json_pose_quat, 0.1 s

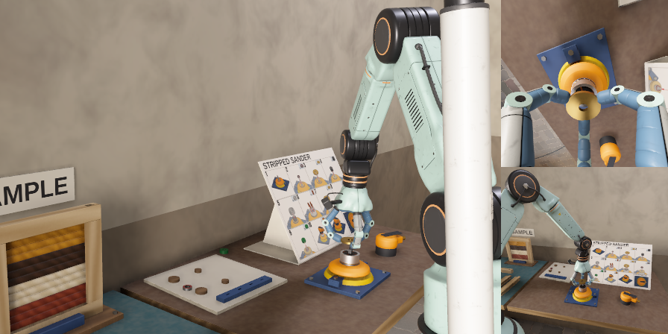R 322 -318 945, 0 0 -100, 65 -76 0, 42, tips 0 -31 133, 25 13 132, -25 14 132. Base. Camera -204 850 1365, 57 -80 -18, -81 -59 3
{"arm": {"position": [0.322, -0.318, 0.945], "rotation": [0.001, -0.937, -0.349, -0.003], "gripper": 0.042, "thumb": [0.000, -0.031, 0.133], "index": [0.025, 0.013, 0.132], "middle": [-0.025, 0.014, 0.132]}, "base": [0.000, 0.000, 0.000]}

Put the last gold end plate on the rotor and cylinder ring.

{"arm": {"position": [0.320, -0.319, 0.943], "rotation": [-0.003, -0.937, -0.348, -0.002], "gripper": 0.027, "thumb": [0.000, -0.025, 0.130], "index": [0.018, 0.009, 0.129], "middle": [-0.017, 0.009, 0.129]}}
